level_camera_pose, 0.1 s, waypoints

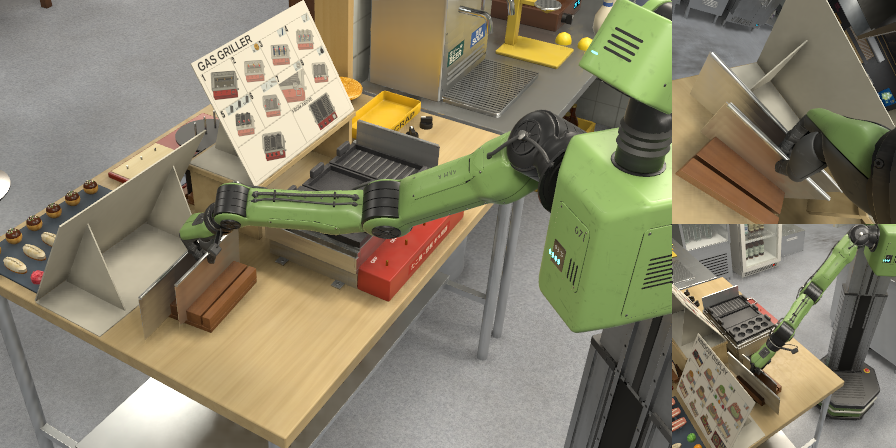R -265 1075 1320, 12 96 25, -89 0 45, 0, tips 15 40 124, 23 52 126, 6 52 125, -10 41 59. Base. Camera 2008, 0 60 80, 100 0 0
R434769580512596525411500545000t500500500i500500500m500500500r500500500 B500500500

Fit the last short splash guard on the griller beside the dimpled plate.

R434757580513596526411500545000t502522491i498489495m500491495r500501498
